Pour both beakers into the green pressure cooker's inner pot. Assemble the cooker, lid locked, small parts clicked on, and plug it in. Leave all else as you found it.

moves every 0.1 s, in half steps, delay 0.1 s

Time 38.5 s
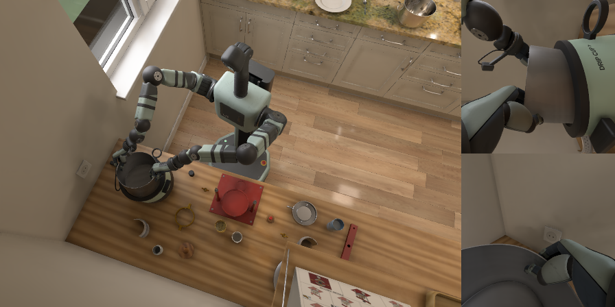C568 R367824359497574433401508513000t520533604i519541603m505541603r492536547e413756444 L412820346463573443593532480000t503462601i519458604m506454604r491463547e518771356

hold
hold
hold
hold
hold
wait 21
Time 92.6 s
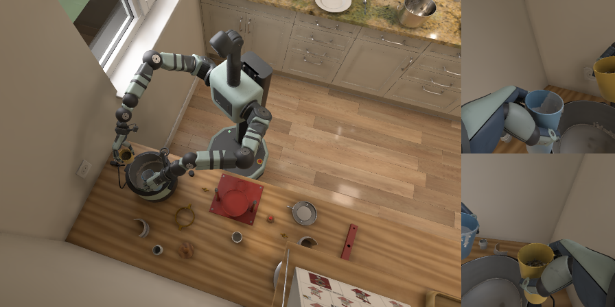C568 R379810369534582454428491432046t515512605i517571606m503571606r489569602e409762475 L409808340450581530565512575046t515496604i517438606m503436605r489438602e517774355

L517490480538494532500
L520492460528496526500
L531510425516496516500
L540534398506496505500
L545552386500494500500
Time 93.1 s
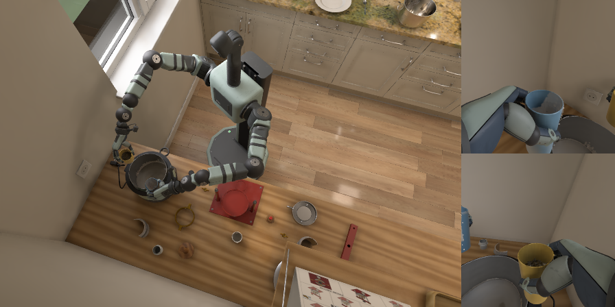C568 R379810369534582454428491432046t515512605i517571606m503571606r489569602e409762475 L414808329433558545559505581046t515496604i517438606m503436605r489438602e528785349

L541558391500490500500
L538560404500486500500
L534554422497486500500
L526538444497490500500
L519522464500494500500
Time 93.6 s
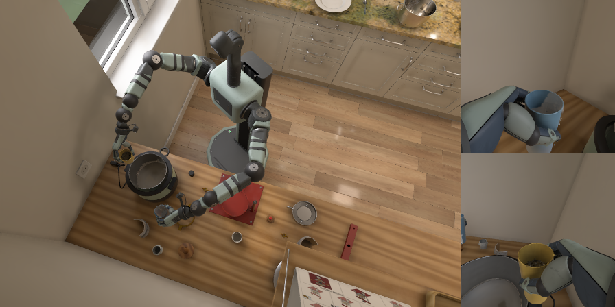C568 R379810369534582454428491432046t515512605i517571606m503571606r489569602e409762475 L423823303429559539551505586046t515496604i517438606m503436605r489438602e529792347

L510510485t501462492i500525493m500513497
hold
hold
hold
hold
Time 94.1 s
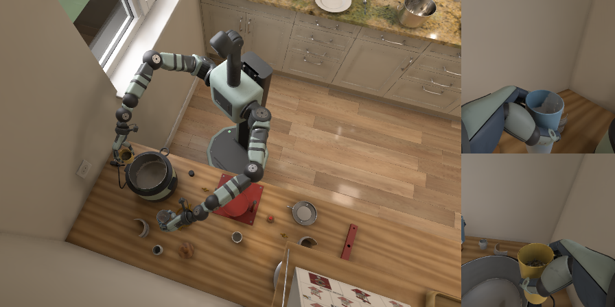C568 R379810369534582454428491432046t515512605i517571606m503571606r489569602e409762475 L425825299428559538549504587046t515496604i518438606m503436606r489438602e529794347

hold
hold
L499496504
L498496506
hold
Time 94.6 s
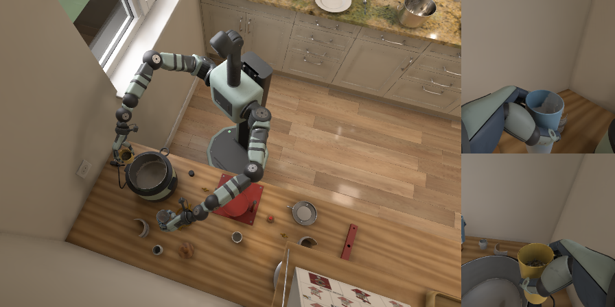C568 R379810369534582454428491432046t515512605i517571606m503571606r489569602e409762475 L425825299428559538549504587046t515496605i518438606m503436606r489438602e529794347

hold
hold
R504498501502496507500
R505498497505492512500
R508498494509488520500
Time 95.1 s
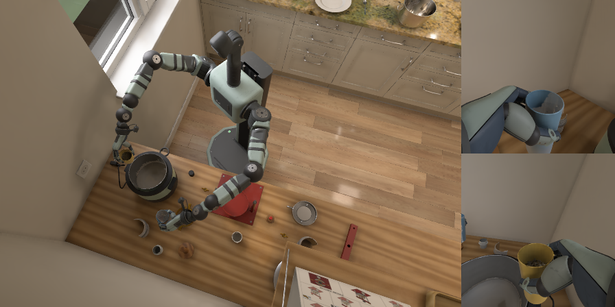C568 R379810369533583454428491431046t515512605i517571606m503571606r489569602e410762475 L424825299428559538549504587046t515496605i518438606m503436606r489438602e528794347

R509498489511486527500
R510498488511484530500
R512500489513484531500
R510500491513484531500
R510500491513484531500
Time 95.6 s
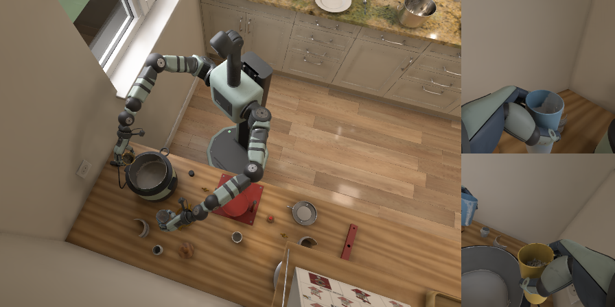C568 R381811366516593468443482420046t515512605i517571606m503571606r489569602e415759468 L425825299428559538549504587046t515496605i518438606m503436606r489438602e528794347

R512500489513482531500
R512502489513482531500
R510502491510484532500
R511502493507486529500
R511504496505486528500
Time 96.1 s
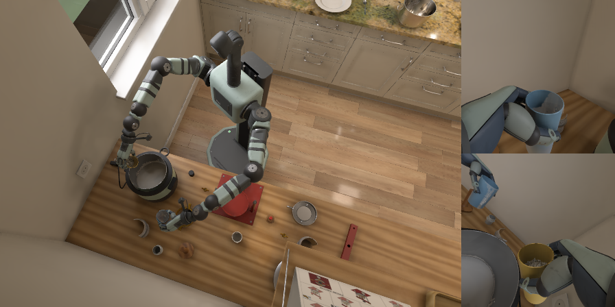C568 R382812363495597478460478411046t515512605i517571606m503571606r489569602e422757461 L425825299428559538549504587046t515496605i518438606m503436606r489438602e528794347

R511506496505486525500
R511508496505486525500
R511508496502488525500
R511508496501488527500
R511508499501488527500
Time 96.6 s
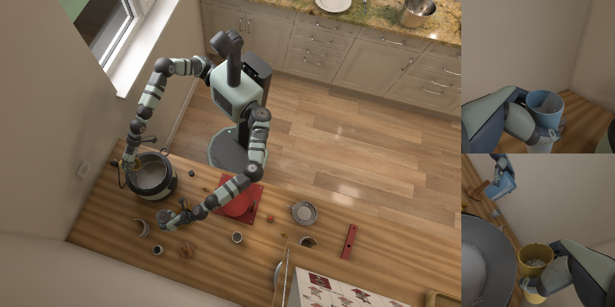C568 R384814360473594480478474406046t516512605i517571606m503571606r489569602e427755458 L425825299428559538549504587046t515496605i518438606m503436606r489438602e528794347

R511508499502486525500
R511508499501486524500 Lt502461492i499525492m501514496
R510508498501486524500
R510508498501488527500
R511506499501488527500
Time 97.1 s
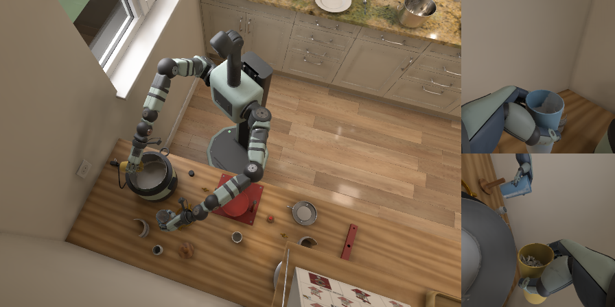C568 R386816359455586477496472404046t516512605i517571606m503571606r489569602e431754456 L425825299428559538549504587046t515496605i518438606m504436606r489438602e528794347

R513506500500488526500
R512502502497486526500
R510502503497486526500
R510500503495486527500
R513496503494486529500
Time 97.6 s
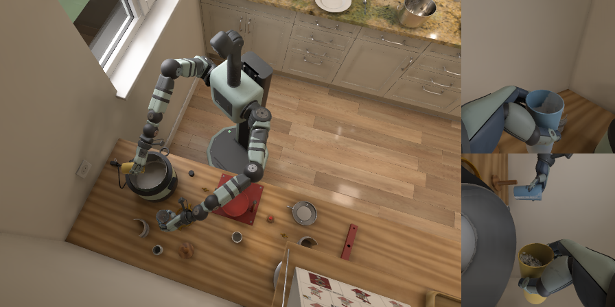C568 R388818358439573470514472405046t516512605i517571606m503571606r489569602e435753454 L425825299428559538549504587046t515496605i518438606m504436606r489438602e528794347

R513494506493486528500e503502497
R513494506491486526500e500502497
R511496506491486526500e499504494
R511496506493486528500
R511496506493486528500
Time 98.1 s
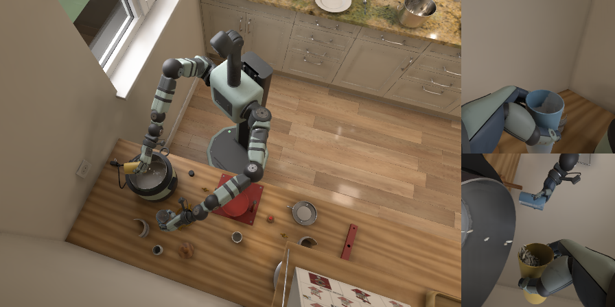C568 R391816358428554456533472410046t516512605i517571606m503571606r489569602e437752454 L425825299428559538549504587046t515496605i518438606m504436606r489438602e528794347

R512494505493486528500
R512494505493486528500
R512496505491486526500e488514493
R512496505491486526500e477516496
R508496506492488525500e482516493
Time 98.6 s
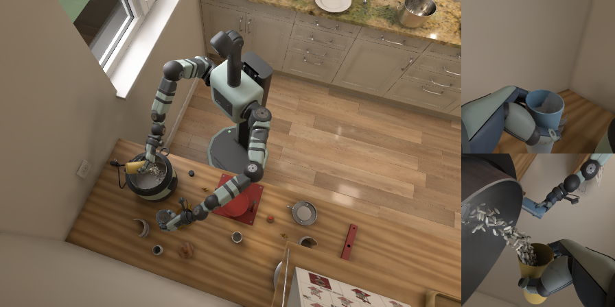C568 R394815358424534445549476417046t516512605i517571606m503571606r489569602e438753452 L425825299428558538549504587046t515496605i518438606m504436606r489438602e528794347

R506496505493490520500
R507498504496492515500
R505496504498496509500
hold
hold
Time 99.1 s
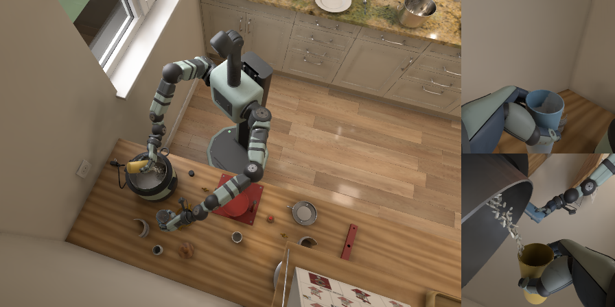C568 R395814358424519438559481422046t516512605i517571606m503571606r489569602e437755451 L425825299428558538549504587046t515496605i518438606m504436606r489438602e528794347

hold
hold
hold
hold
hold
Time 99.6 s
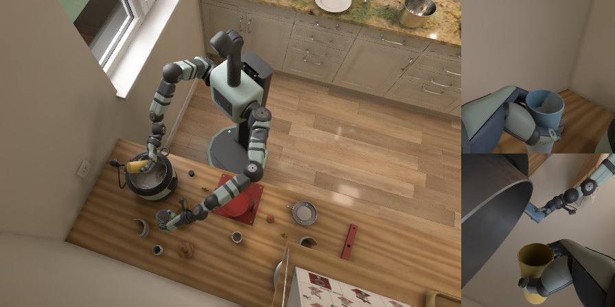C568 R395814358424519438559481422046t516512605i517571606m503571606r489569602e437755451 L425825299428559538549504587046t515496605i518438606m504436606r489438602e528794347

hold
R497500503502502494500
R496500502504506485500
R492500501506512477500
R487502503508518468500
